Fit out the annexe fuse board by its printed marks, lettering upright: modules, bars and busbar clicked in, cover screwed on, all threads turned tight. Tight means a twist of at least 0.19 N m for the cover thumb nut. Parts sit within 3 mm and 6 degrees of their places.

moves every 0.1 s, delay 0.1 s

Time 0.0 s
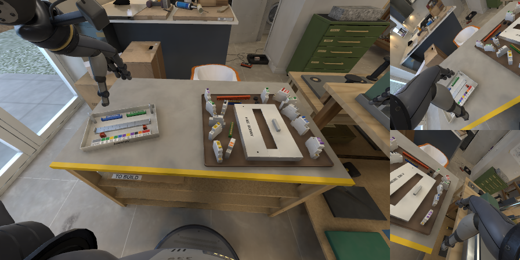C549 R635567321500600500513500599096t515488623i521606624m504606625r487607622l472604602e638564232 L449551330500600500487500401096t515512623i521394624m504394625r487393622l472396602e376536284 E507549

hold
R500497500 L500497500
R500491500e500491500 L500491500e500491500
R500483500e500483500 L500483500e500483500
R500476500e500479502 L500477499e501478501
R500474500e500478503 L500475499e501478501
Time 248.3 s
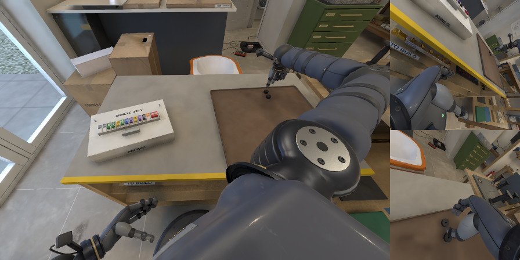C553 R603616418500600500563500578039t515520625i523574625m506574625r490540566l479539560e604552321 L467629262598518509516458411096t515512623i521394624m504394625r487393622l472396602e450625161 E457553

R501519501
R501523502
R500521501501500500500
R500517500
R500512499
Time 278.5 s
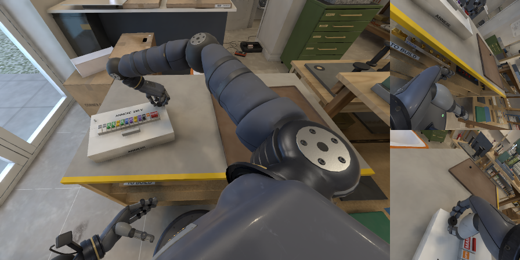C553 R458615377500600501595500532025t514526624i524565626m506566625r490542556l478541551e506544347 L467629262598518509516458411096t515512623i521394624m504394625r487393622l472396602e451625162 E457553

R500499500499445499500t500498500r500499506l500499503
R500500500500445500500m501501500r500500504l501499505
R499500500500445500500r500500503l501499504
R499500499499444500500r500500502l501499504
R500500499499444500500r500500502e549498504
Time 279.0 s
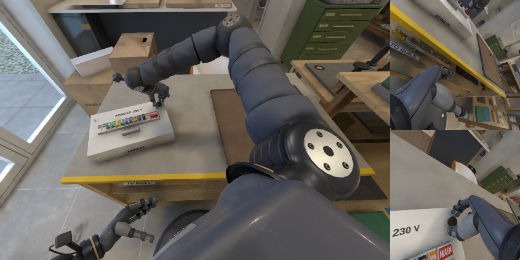C553 R458614378501600500509500600032t514523624i524570625m507570625r490540563l479539558e530536353 L467628262598518509516458411096t515512623i521394624m504394625r487393622l472396602e451625162 E457553

R500500499500445500500t501500500r500500502
R499500499499447500500r500500502e542501499
R500500500499452500500r500500502
R500500501500461501500e522499497
R500501501499468501500
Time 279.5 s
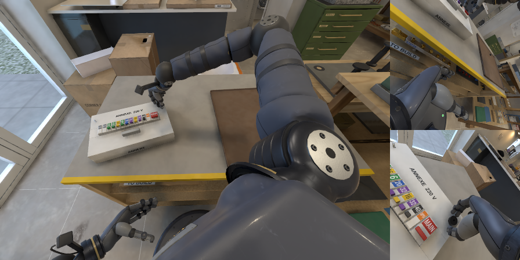C553 R457615377501600500425501566032t515523624i524570625m507570625r490540566l479539559e550536352 L467629262598518509516458411096t515512623i521394624m504394625r487393622l472396602e451625162 E457553

R500500501499470500500
R500500500500471500500
R500500500500471501500e508518501
R499499501500471500500e507531502
R500500501500471500500e502531502
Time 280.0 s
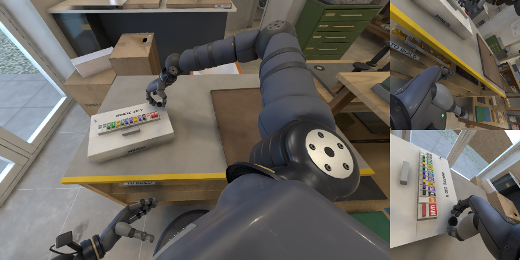C553 R457614377501600500402501517032t515523624i524570625m507570625r490540566l479539559e553543352 L467629262598518509516458411096t515512623i521394624m504394625r487393622l472396602e451625162 E457553

R500500500500466500500e494533502 Le500500501
R500500499500460500500e484537502
R501501499500456500500t500505500i500495500m500495500
R501500500500450500500
R500499500500446500500t500505500i500494500m500495500
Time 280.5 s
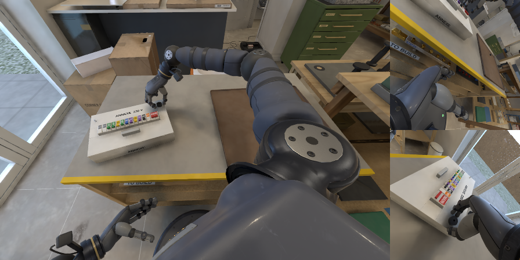C553 R458615377500600500417500444025t515526624i524567626m507566625r490540566l479539559e542558353 L467629262598518509516458411096t515512623i521394624m504394625r487393622l472396602e451625161 E457553

R499500499500444499500t500504500i500494500m500495500
R499499499500450499500t499500500i500494500m500495500
R499498500500472499500i500494500m500501500
Ri500494500m500502500
R501499501501499499500t499503499i500498499m500499499
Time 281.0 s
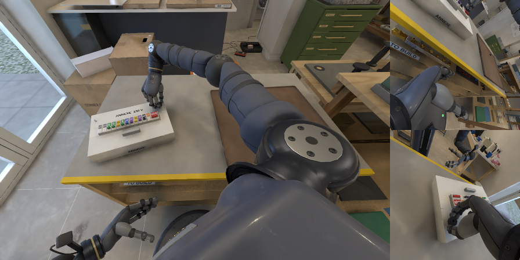C553 R458615377500600499470499405021t516525625i524559626m507564625r490540566l479539559e519560351 L467629262598518509516458411096t515512623i521394624m504394625r487393622l472396602e451625162 E457553

Rt500510498i499496498m500494499r500500499
Rt501516496i498493497m499491497r500500497l500500498
R499499500t502519495i498491497m499491497l501500497
Rt501516496m499493497r500500497
Rt501517495i498491497m500492497r500500497l501501497
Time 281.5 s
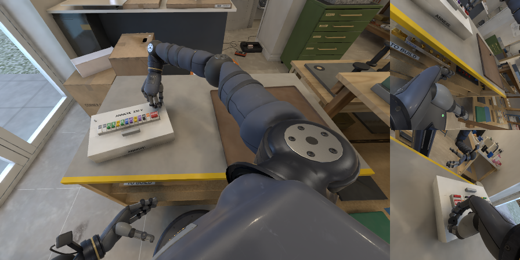C553 R458615377501600500470500405017t516528624i524559625m506561625r490540563l479539557e519559351 L467629262598518509516458411096t515512623i521394624m504394625r487393622l472396602e451625162 E457553

R499499500501507500500r500500497e509496503
R498500501501528501500r500500497l500500498
R498500501501547501500r500501497l500500498
R499499501501556501500e563496504
R499499501501555501500
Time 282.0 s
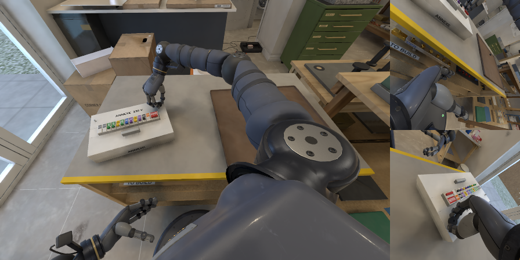C553 R457615377501600501422502438017t516528624i524559626m507561625r490541558l479540553e539558354 L466629262598518509516458411096t515512623i521394624m504394625r487393622l472396602e450625162 E457553

R499499501500549502500r500501498l500501498e543489498
R499499501500544502500t501516495
R499499501500540501500e523483497
R499499501500536501500t501517495r499501499l500501499
R499499501500534501500
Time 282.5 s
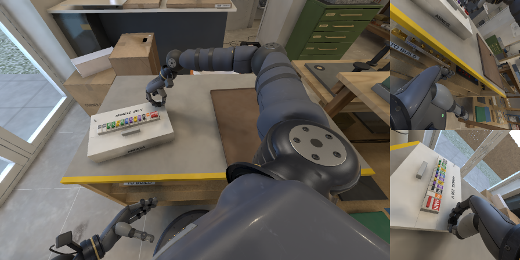C553 R457614377500600500401500514017t516528624i524559625m507561625r490542556l478541551e555551352 L467628262598518509516458410096t515512623i521394624m504394625r487393622l472396602e451625162 E457553

R500499501500534500500t501515496i498493497m499494497r499501499
R500499501500534500500t501513497i499494498e496491501
R500499501501535500500t501512497
R500499501501536501500m500494498r500501500
R500499501500542501500e479501504
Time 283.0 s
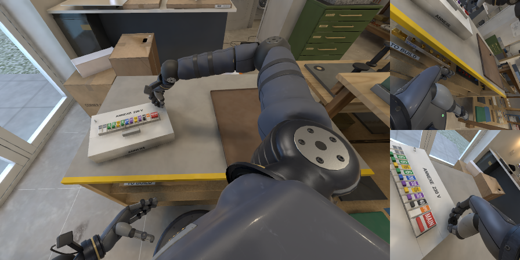C553 R457615377500600500429500571017t516528624i524559625m506561625r489543556l478541551e553549353 L467629262598518509516458411096t515512623i521394624m504394625r487393622l472396602e451625162 E457553

R500499501500550500500 Le499502500
R500499501500554500500e459501504
R501498501500556500500t502514496
R501499500500557500500t502516495i498492497m499492496e449503499
R501499500500557500500t502517495
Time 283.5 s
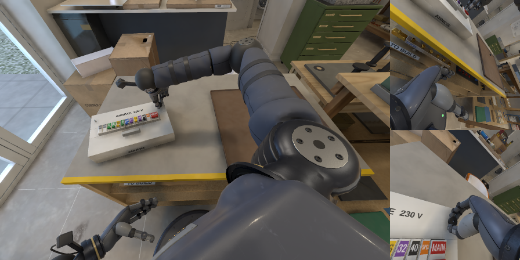C553 R458615378500600500522500598017t515528624i524559625m506561625r490543556l478541551e532550354 L467629262598518509516458411096t515512623i521394624m504394625r487393622l472396602e451625161 E457553

R500498500500556500500t502517495i498491497e454507493
R501499499500556500500e454499490 Le499500500
R501499498500556499500e454486487 Le500498500
R501499498499556499500t503516496i498492497e455480484 Le501498501
R500498499500539500500t501507499i499496499m500497499e469488488
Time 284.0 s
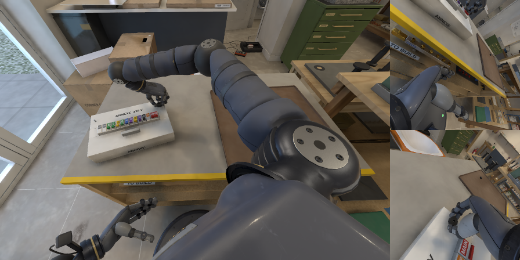C553 R458615377501600500596500528017t516528624i524559626m506561625r490543556l478541551e507547348 L467629262598518509516458411096t515512623i521394624m504394625r487393622l472396602e451625161 E457553

Rt499500500i500500499m500501500
R500499499500501501500t499498500i500501500m500501500
R500499499500497501500t500497500i500502500m500502500
R500499500500481500500t500496500i500503500m500503500
R500500501500459500500t500494500i500510500m500506500r500499502l500499501e521485508
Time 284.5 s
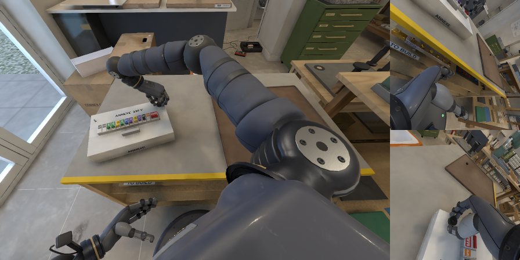C553 R458615377500600500596500527023t515525625i524563626m506565625r490543556l478541551e506545348 L467629262598518509516458411096t515512623i521394624m504394625r487393622l472396602e451625162 E457553

R500500501500447500500t500498500i499510499m500506500r500498506l501498505
R500499500500445499500i500506500r500499504l500499504e535482509
R500499500500445500500i500501500r500499506l501498504
R500500499499445500500r500499505l501499504e544488507
R500501499499445500500m501500500r500498503l501500504
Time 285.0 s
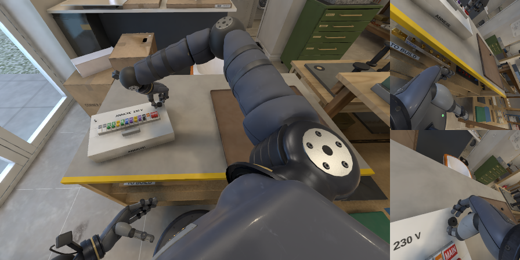C553 R458614378500600500526500597033t515523625i524571626m506570625r490541564l479538557e526536352 L467629262598518509516458411096t515512623i521394624m504394625r487393622l472396602e451625162 E457553

R499500499500444500500r500500502e548496503
R499500499500445500500r500500501
R500500500500447500500
R501500501500454500500e530499497
R501500501500464500500e515494497
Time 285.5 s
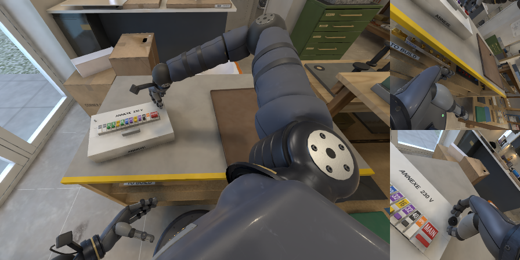C553 R457615377501600500433500574032t515523625i524571626m507570625r490540566l479539559e548535352 L467629262598518509516458411096t515512623i521394624m504394625r487393622l472396602e451625162 E457553

R500500500499470500500
R499500500499472500500
R500500501500472501500
R500500501500472501500e508521502
R500500500500473500500e507532503
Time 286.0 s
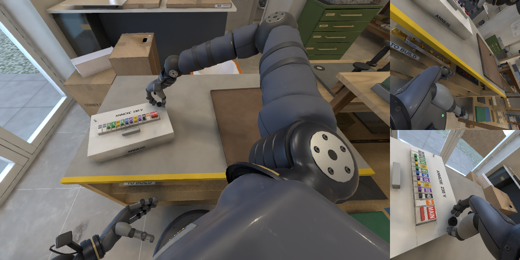C553 R457614377500600500404500528032t515523625i524571626m507570625r490540566l479539559e552538352 L467629262598518509516458411096t515512623i521394624m504394625r487393622l472396602e451625162 E457553

R501500500500473500500e505532502
R500500500500468500500e497534502 Le501500500
R500500500500462500500e487536502
R500501500500457500500t500505500i500495500m500495500e475532502
R500500500501451500500t500506500
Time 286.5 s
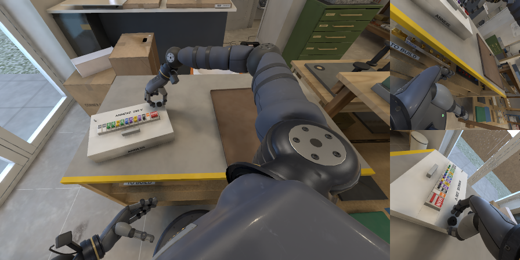C553 R457615377500600500407500464030t515524625i524569626m507569626r490540566l479539559e548556353 L467628262598518509516458411096t515512623i521394624m504394625r487393622l472396602e451625162 E457553

R500500499501446499500t500506500i500494500m500494500
R500499499500444499500t500505500i500494500m500494500
R499498499500448499500t499500500i500494500m500494500
R499498500500467500500i500494500m500499500
Rt498504499i500499499m500498499
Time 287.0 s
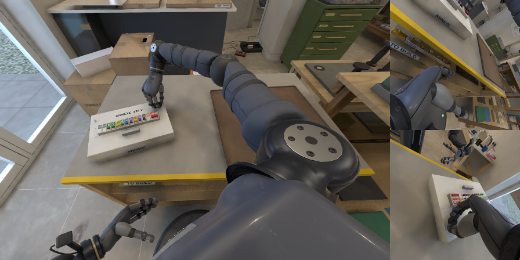C553 R458615377499600499469499405020t517526625i524561626m507562626r490540566l479539559e521560352 L467629262598518509516458411096t515512623i521394624m504394625r487393622l472396602e451625162 E457553

R500499501501498499500t499512497i499498499m499497498r500500499
Rt500519495i499495498m499493497r500500497l500500497
R499499500t501521493i498492497m499491496
Rt500519494i499491497r500500497l501500497
Rr500500497l501501498
Rl501501498
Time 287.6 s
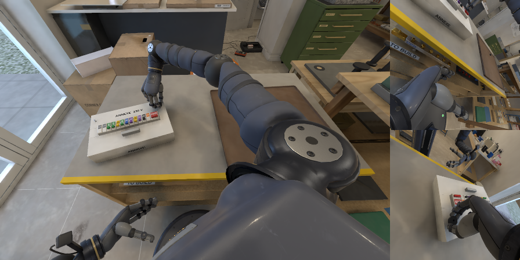C553 R458615377500600500470500404017t517529625i524560625m506561625r490540562l479539556e519560351 L467629262598518509516458411096t515512623i521394624m504394625r487393622l472396602e451625162 E457553

R499499500501504500500r500500497l500500498
R498499500501523500500l500500498e530497505
R498499499501545500500r500501497l500500498
R498499499501555501500
R498499500501556501500r500501498l500501498e558494500
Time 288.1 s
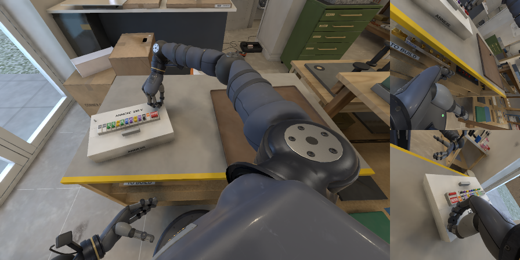C553 R457615377501600501432502427016t516529625i524560625m506561625r490541558l479540553e538559354 L467629262598518509516458411096t515512623i521394624m504394625r487393622l472396602e451625162 E457553

R498499500500550501500e545486498
R498499500500544502500
R498498500500540502500i498494498r500501499l500501499
R498498501500536501500
R498498501500534501500e508486499
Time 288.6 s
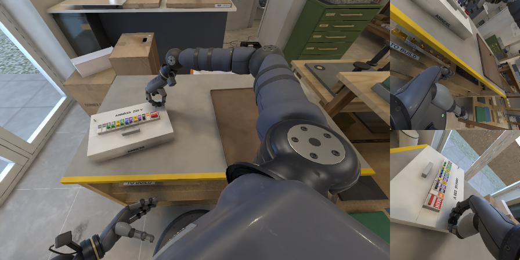C553 R457614377501600500400501505017t515529625i524559625m506561625r490542556l478542551e555552352 L467628262598518509516458411096t515512623i521394624m504394625r487393622l472396602e451625162 E457553

R499499501501534501500
R499499500501535500500e496490501
R499498501500536500500t503520494r499501500
R499498501500537500500
R499498501501542500500e478501504
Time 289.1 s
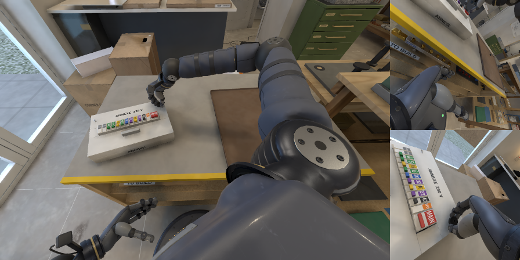C553 R457615377500600500424500564017t514529625i523559625m506562625r490543556l478542550e554549352 L467629262598518509516458411096t515512623i521394624m504394625r487393622l472396602e451625162 E457553

R499498501501549500500
R499498501501554500500e458501504
R500498501501556500500
R500498501501557499500e447504499
R500498501500558499500t504519494i499493497m500490496
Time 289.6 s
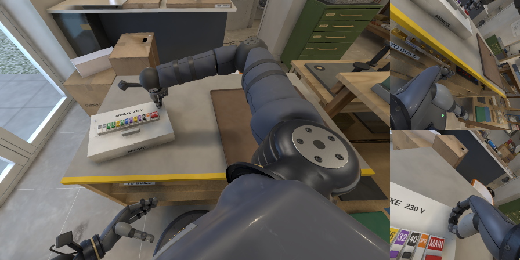C553 R457615377499600500508500600017t515529625i524560625m506562625r490543556l478542550e532551354 L467629262598518509516458411096t515512623i521394624m504394625r487393622l472396602e451625162 E457553

R500498500500558499500e449507492
R501499499500557499500e451496490 Le498501499
R501499499500557499500e452483487 Le497503499
R500498499500557499500t504518495e454481484 Le497502500
R500498499500542499500t501509498i499496499m500495498e468490487
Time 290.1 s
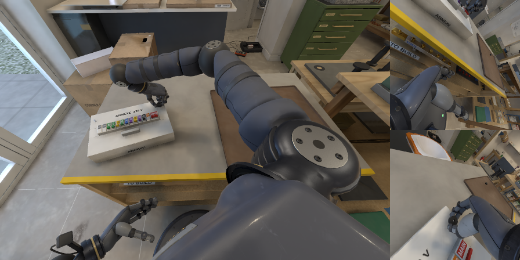C553 R458615377500600501587500550017t516530624i524560625m506562625r490543556l478542550e512549350 L467629262598518509516458411096t515512623i521394624m504394625r487393622l472396602e450625161 E457553

R500498499500517500500t499500500i500499500m499500500
R500498500t499498500i500501500m500501500
R500498500500498500500t499497500i500502500m500502500
R499499499500483500500t500496500i500503500m500504500
R500500500500462500500t500495500i500507500m500507500r500499502l500499502e520486508
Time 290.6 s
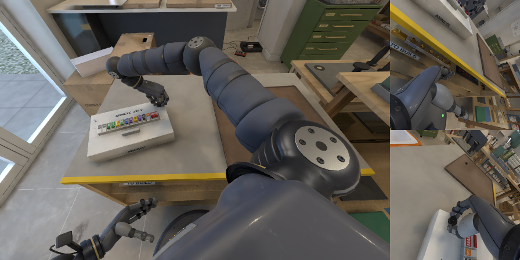C553 R457615377500600501598500519022t516527625i524563625m506565626r490543556l478542550e506545347 L467629262598518509516458411096t515512623i521394624m504394625r487393622l472396602e450625161 E457553

R501500501499450499500i499507500r501497504l500499503
R501500500499446499500t499499500r500498506l501498506e533482509
R499500500500446500500i500502500m500500499r500499504l501499503
R499499500500446500500
R500500499500446500500r500500502l501499503e546493506
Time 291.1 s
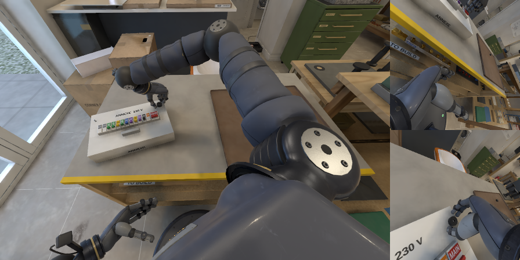C553 R457615378500600501540499592032t515523625i524571625m506570625r490540562l478540556e525537352 L467629262598518509516458411096t515512623i521394624m504394625r487393622l472396602e450625161 E457553

R500500499499446500500l501499504
R500500499499446499500r500500502l501499503e546498501
R500500500500446500500r500500502l500500502
R500500500500452500500r500500502
R500500500499461500500e520495497
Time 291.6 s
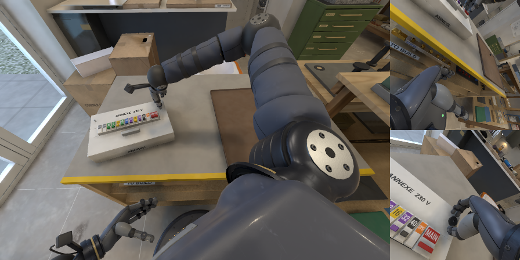C553 R457615377501600501450500587032t515523625i524570625m506570625r490540565l479539559e544536353 L467629262598518509516458411096t515512623i521394624m504394625r487393622l472396602e450625161 E457553

R500500500499466500500
R499499501500469500500
R500500501500471500500
R500500501500472500500e507516501
R500500501500473500500e507526502
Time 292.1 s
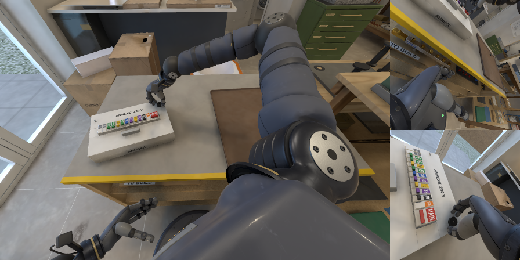C553 R457615377501600501406501534032t515523625i524570625m506570625r490540566l479539560e552538352 L467629262598518509516458411096t515512623i521394624m504394625r487393622l472396602e450625161 E457553

R500501500500471500500e504530502
R500500499500466500500e497534503
R500500499500462500500e487535502
R500500500499458500500
R500500500500452499500
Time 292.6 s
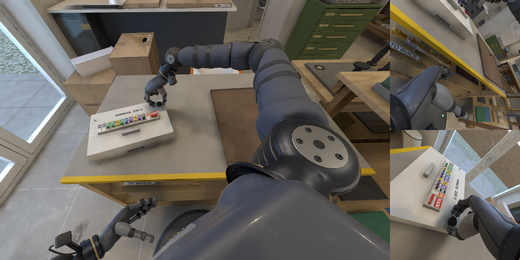C553 R457614377501600501404501472032t515523625i524571625m506570625r490540566l479539560e547554353 L467628262598518509516458411096t515512623i521394624m504394625r487393622l472396602e450625161 E457553

R500499499500457500500
R499499499500477500500
Rt500507499i500495500m500496500
R501500500500499500500
Rt500502499i500495500m500496500
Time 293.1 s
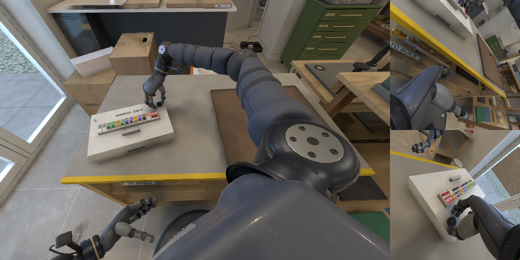C553 R457614377500600500428500431028t515525625i524568625m506568625r490540566l479539560e537557354 L467628262598518509516458411096t515512623i521394624m504394625r487393622l472396602e450625161 E457553

Rt501500500i500495500m500496500
R499499499i500495500m500496500
Rt501500500i500495500m500496500
Rt500501500i500495500m500496500
Ri500495500m500496500
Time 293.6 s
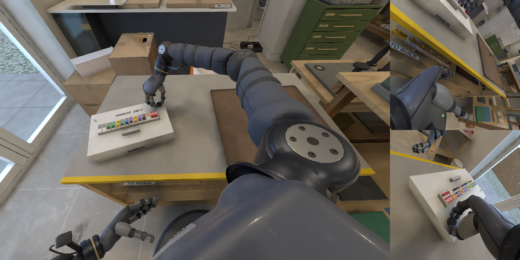C553 R457614377500600500428500431022t515525625i524561626m506562625r490540566l479539560e536557354 L467628262598518509516458411096t515512623i521394624m504394625r487393622l472396602e450625161 E457553

Ri499499500m500496501
Rm500495500
Rt501509499i499495499m500499499l500500499
Rt501514497i499492498m500497497r500500497l501500497
Rt501515496i499492497m500496497
Rt501515496i498491497m500493497r500500497l501500497
Rr500500497l501500497
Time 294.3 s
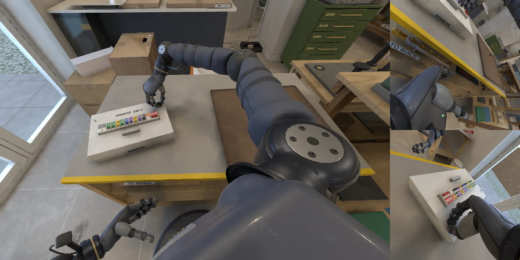C553 R457614377500600500428500431017t515526625i524559626m506559625r490540563l479539557e537557354 L467628262598518509516458411096t515512623i521394624m504394625r487393622l472396602e450625161 E457553

hold
Rr500500497l500500498
Rr500501497l500500498
hold
Rr500501498l500501498
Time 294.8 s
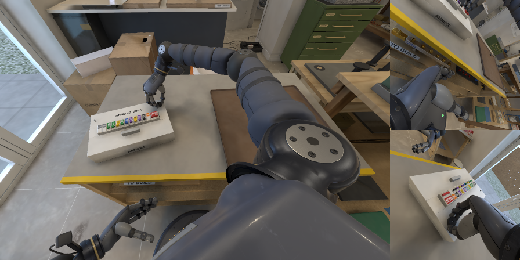C553 R457614377500600500428500431017t515526625i524559626m506559625r490540559l479539554e537557354 L467628262598518509516458411096t515512623i521394624m504394625r487393622l472396602e450625161 E457553

hold
R500501500
Rm500494498r500501499l500501499
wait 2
Rr499501499l500501499
Rt501516496i498490497m500493497
Rt501518495i498489496
Rt501520495i498488496m499491496
Ri498489496
